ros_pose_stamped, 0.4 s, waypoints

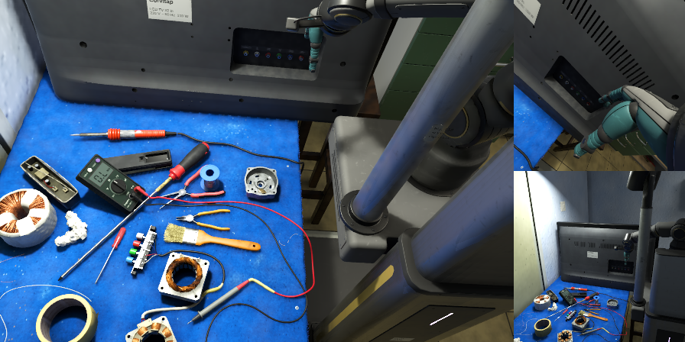R 227 262 290, 0 1 -100, 100 0 0, 81, tips 13 -8 104, 18 87 105, 3 89 105. Camera -411 410 813, 55 -7 -83, 2 -99 10
pose: {position: {x: 0.2273, y: 0.2624, z: 0.2897}, orientation: {x: -0.706, y: -0.708, z: -0.004, w: 0.002}}
gripper: {position: 0.0806}
thumb: {thumb_x: 0.0126, thumb_y: -0.0076, thumb_z: 0.1042}
index: {index_x: 0.0178, index_y: 0.0869, index_z: 0.1050}
middle: {middle_x: 0.0034, middle_y: 0.0887, middle_z: 0.1054}

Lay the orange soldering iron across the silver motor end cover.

pose: {position: {x: 0.2257, y: 0.3523, z: 0.2397}, orientation: {x: -0.691, y: -0.721, z: -0.037, w: 0.027}}
gripper: {position: 0.0729}
thumb: {thumb_x: 0.0126, thumb_y: -0.0039, thumb_z: 0.1048}
index: {index_x: 0.0178, index_y: 0.0830, index_z: 0.1063}
middle: {middle_x: 0.0034, middle_y: 0.0829, middle_z: 0.1055}
